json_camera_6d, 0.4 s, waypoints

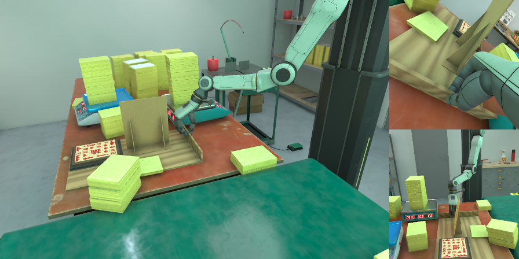R -42 17 1340, 6 89 44, -97 15 -17, 3, tips 16 36 149, 23 57 147, 5 60 147, -16 62 145. Base. Camera 1439, -4 -90 -44
{"arm": {"position": [-0.042, 0.017, 1.340], "rotation": [0.223, 0.421, -0.879, -0.973, 0.153, -0.174], "gripper": 0.003, "thumb": [0.016, 0.036, 0.149], "index": [0.023, 0.057, 0.147], "middle": [0.005, 0.060, 0.147], "ring": [-0.016, 0.062, 0.145]}, "base": [0.000, 0.000, 0.000]}

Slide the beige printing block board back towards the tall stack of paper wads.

{"arm": {"position": [-0.069, 0.024, 1.332], "rotation": [0.219, 0.424, -0.879, -0.975, 0.135, -0.178], "gripper": 0.000, "thumb": [0.023, 0.075, 0.135], "index": [0.026, 0.044, 0.140], "middle": [0.006, 0.055, 0.144], "ring": [-0.016, 0.059, 0.143]}, "base": [0.000, 0.000, 0.000]}
